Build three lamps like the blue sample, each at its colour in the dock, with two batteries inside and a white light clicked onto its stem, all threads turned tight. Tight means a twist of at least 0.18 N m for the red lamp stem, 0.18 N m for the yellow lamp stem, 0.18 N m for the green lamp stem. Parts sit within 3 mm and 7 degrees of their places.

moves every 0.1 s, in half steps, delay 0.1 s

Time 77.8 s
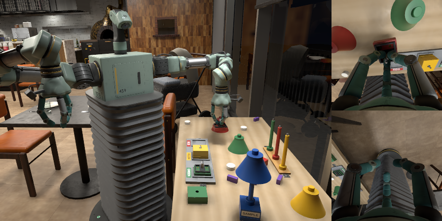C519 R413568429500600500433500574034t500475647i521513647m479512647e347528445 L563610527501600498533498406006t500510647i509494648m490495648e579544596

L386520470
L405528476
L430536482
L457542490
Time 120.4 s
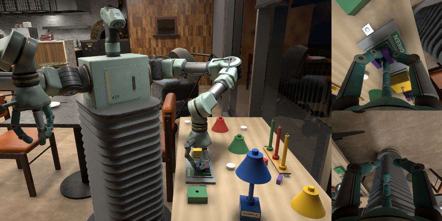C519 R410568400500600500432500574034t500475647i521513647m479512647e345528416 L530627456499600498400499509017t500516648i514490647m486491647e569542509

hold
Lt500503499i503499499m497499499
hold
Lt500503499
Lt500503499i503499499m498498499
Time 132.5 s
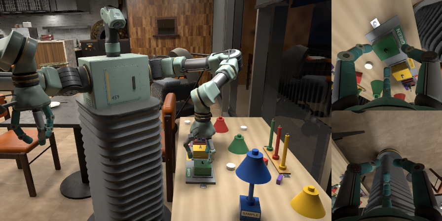C519 R410568399500600500432500574034t500475647i521513647m479512647e345528416 L534616456501600500400501502071t500543647i538478647m463478647e570533512

L601430556498412500500t500488500i489506500m511506500
L608436562498412502500t500494498i494503498m506503498
L612442562498414502500t500484494i481511492m519511492
L614446563500418500500t500497499i497502499m503502499
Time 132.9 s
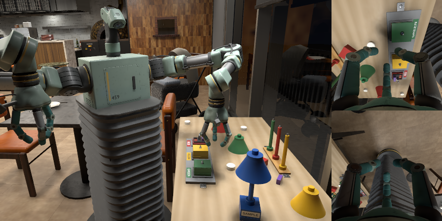C519 R410568400500600500432500574034t500475647i521513647m479512647e345528416 L549605464501600500410501457042t500528647i525485647m475485647e574529528

L618450565502418500500t500489497i488507496m512507496
L618452565502420500500t500506503i506497504m494497504
L618456565500420500500t500505502
L618458565500420500500
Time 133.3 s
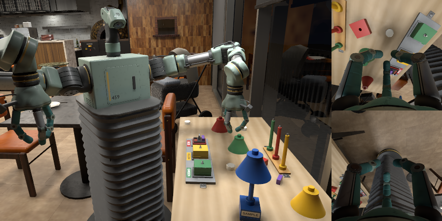C519 R411568400500600500432500574034t500475647i521513647m479512647e345528416 L568596474500600500439500421021t500519644i516491643m485491643e577527544

L619462568500420500500
L621466568500418498500e498496542
L621470568500416498500e498496530
L620474566500414498500e498496522
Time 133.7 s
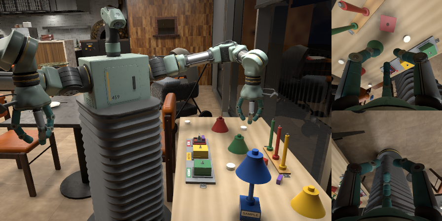C519 R411568400500600500432500574034t500475647i521513647m479512647e345528416 L588590485499600500481500402035t500526646i522487647m478488647e577527555

L618480565500410500500
L614488563500410500500
L601500556502424500500
L583514547502444498500
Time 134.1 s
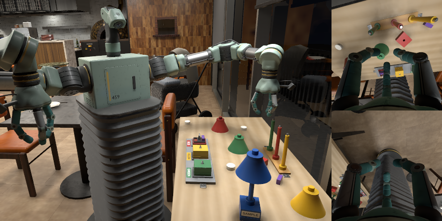C519 R411568400500600500432500574034t500475647i521513647m479512647e345528416 L608587495499600499532500405036t500526646i522487647m478487647e576527558

L553528531500466498500
L529538518500482498500
L511530508
L501516504
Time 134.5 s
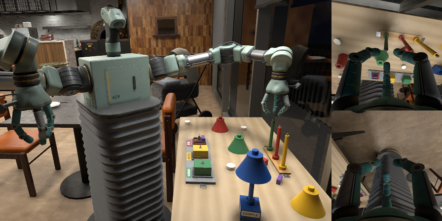C519 R411568400500600500432500574034t500475647i521513647m479512647e345528416 L620591501499600500555500416036t500526646i522487647m478487647e577530557

hold
hold
hold
hold
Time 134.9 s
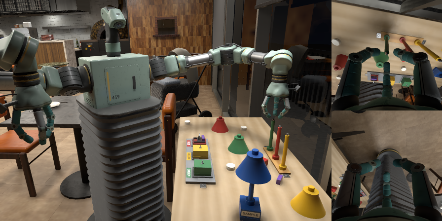C519 R411568400500600500432500574034t500475647i521513647m479512647e345528416 L620593501500600500556500417036t500526646i522487647m478487647e577531558

hold
hold
L496496499
hold
hold
L498496502
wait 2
L497514504
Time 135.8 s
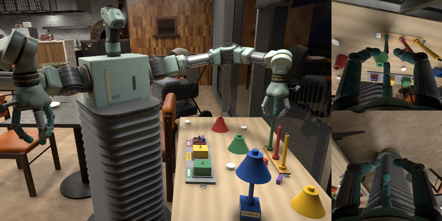C519 R411568400500600500432500574034t500475647i521513647m479512647e345528416 L620593501500600500556500417036t500526646i522487647m478487647e577531557

L495530503
L495546503
L498550502
L498544502
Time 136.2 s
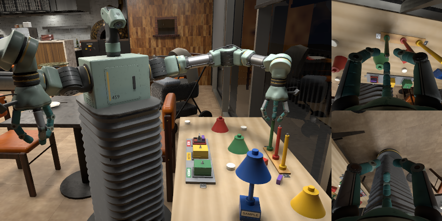C519 R411568400500600500432500574034t500475647i521513647m479512647e345528416 L620598501500600500556500417036t500526646i522487647m478487647e577533558

L498530502
L498516502
hold
hold
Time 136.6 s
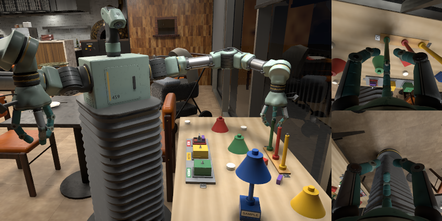C519 R411568400500600500432500574034t500475647i521513647m479512647e345528416 L620604501500600500556500417036t500526646i522487647m478487647e578536558

hold
Lt500496500i496502500m504502500
hold
Lt500496500i495502500m504502500
Lt500496500i495502500m505503500
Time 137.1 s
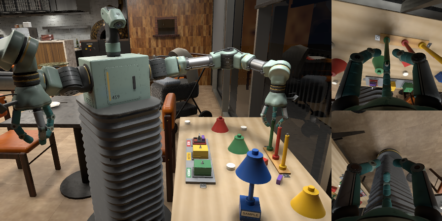C519 R411568400500600500432500574034t500475647i521513647m479512647e345528416 L620604501500600500556500417029t500523646i520489647m481489647e578536558

Lt500496500i496503500
Lt500496500i496503500m505503500
Lt500496500i495503500m505503500
Lt500496500i495503500m505503500
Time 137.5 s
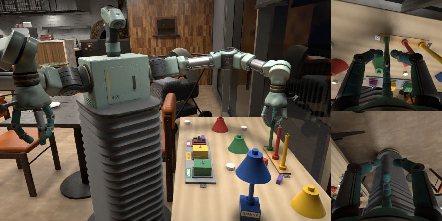C519 R411568400500600500432500574034t500475647i521513647m479512647e345528416 L620604501500600500556500417019t500518646i515492647m486492647e578536558

Lt500496500i495503500m505503500
Lt500496501i495503500m505503500
Lt500499500i498501499m502501499
Lt500495497i492504495m508504495
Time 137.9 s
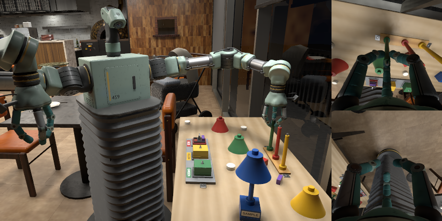C519 R411568400500600500432500574034t500475647i521513647m479512647e345528416 L620604501500600500556500417011t500515647i511494648m489494648e578536558

Lt500490494i486508491m514508491
Lt500487493i483510489m517510489
L498496502t500488494
Lm516509490
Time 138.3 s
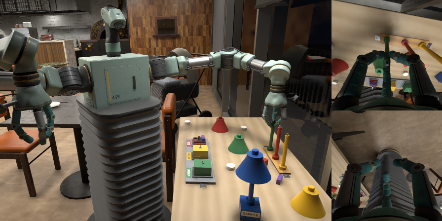C519 R411568400500600500432500574034t500475647i521513647m479512647e345528416 L620604501500600500556500417009t500514646i510494647m490495646e578536558

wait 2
L498478502
L496458501500498500500
L487432495500490500500
L472416488500478500500
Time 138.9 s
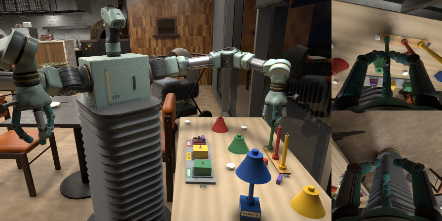C519 R411568400500600500432500574034t500475647i521513647m479512647e345528416 L620602501500600500556500417009t500514646i510494647m490495646e578535558

L444414473500458500500
L419424458500440500500
L398438448500430500500
L387448442500428500500
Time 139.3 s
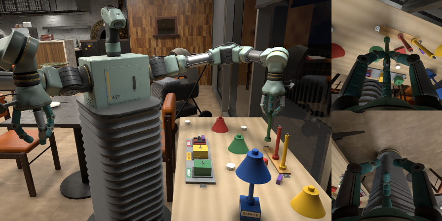C519 R411568400500600500432500574034t500475647i521513647m479512647e345528416 L612589498500600500571500430009t500514646i510495647m490495646e577530559

L383456441500432500500
L382462438500434500500e499480463
L382468438500436502500e499480455
L380472438500436502500
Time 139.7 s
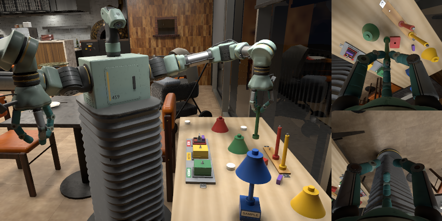C519 R411568400500600500432500574034t500475647i521513647m479512647e345528416 L594581488501600500593499462009t500514646i510495646m490495646e576527556

L377476440500436502500
L377480440500436502500
L380482438500436502500
L380484438500434502500
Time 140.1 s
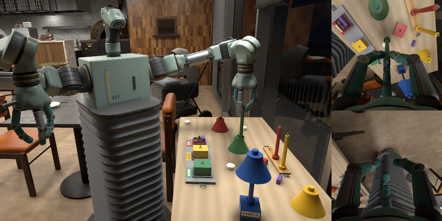C519 R411568400500600500432500574034t500475647i521513647m479512647e345528416 L574578477501600500600499498009t500514646i510495646m490495646e576524548

L380490438500434502500
L380494438500432500500
L381502440500430500500
L387508443500430500500
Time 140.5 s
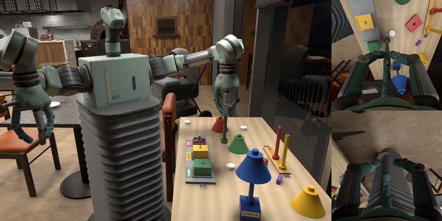C519 R411568400500600500432500574034t500475647i521513647m479512647e345528416 L554576467500600500594500535009t500514646i510495646m490495646e575524534

L402518450500442502500
L420526460500456502500
L448536476500474502500
L470538488498486502500
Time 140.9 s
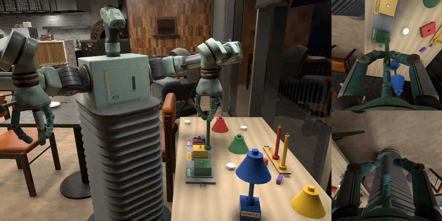C519 R410568399500600500432500574034t500475647i521513647m479512647e345528416 L537579458501600501577499564009t500514646i510495646m490495646e571526519

L488530498
hold
hold
hold
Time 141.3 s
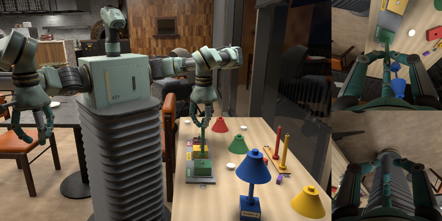C519 R411568400500600500432500574034t500475647i521513647m479512647e345528416 L533584456500600500572500569009t500514646i510495647m490495646e571530515

hold
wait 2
L503498505
hold
hold
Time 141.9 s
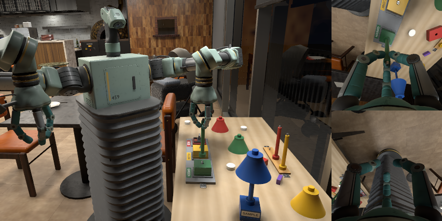C519 R410568400500600500432500574034t500475647i521513647m479512647e345528416 L533584456500600500572500569009t500514646i510495647m490495646e571531515

hold
L500508500
L498520498500498498500
L498524498
L498522498
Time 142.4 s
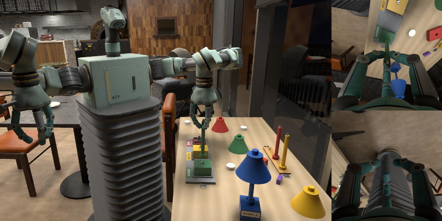C519 R410568400500600500432500574034t500475647i521513647m479512647e345528416 L533586456500600500572500569009t500514646i510495647m490495646e571532515

L500516500500500500500
L499514504
L499512504
L501510504
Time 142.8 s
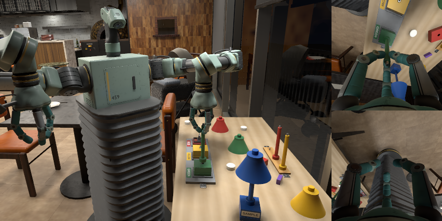C519 R410568400500600500432500574034t500475647i521513647m479512647e345528416 L533589455500600500572500569009t500514646i510495647m490495646e571534514

L502506502
hold
hold
hold
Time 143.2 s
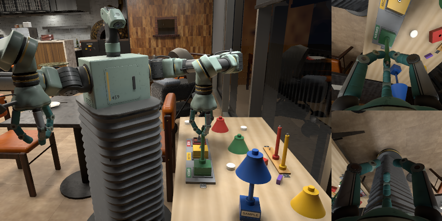C519 R410568400500600500432500574034t500475647i521513647m479512647e345528416 L533591455500600500572500569009t500514646i510495647m490495646e571535514

L502498502t500488494m515509491
L504498503500508500500
L504498503500546500500
L503498505500590500500
L501498504500624500500
L501500504500640500500
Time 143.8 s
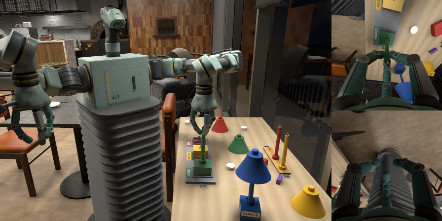C519 R410568400500600500432500574034t500475647i521513647m479512647e345528416 L533591455500600500585499553009t500514646i510494646m490495647e571534515

L502498502500644500500
L502500502500646500500
L500500502500644500500
L500500502500646500500
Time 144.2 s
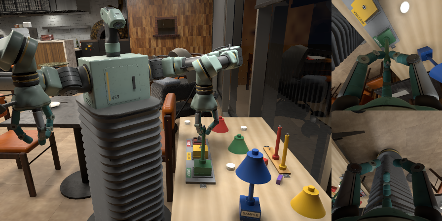C519 R410568400500600500432500574034t500475647i521513647m479512647e345528416 L533591455500600500597500476009t500514646i510494646m490495647e570529515

L500500502500646500500
L502500502500646500500
L502500502500646500500i485510490
L502500502500646500500
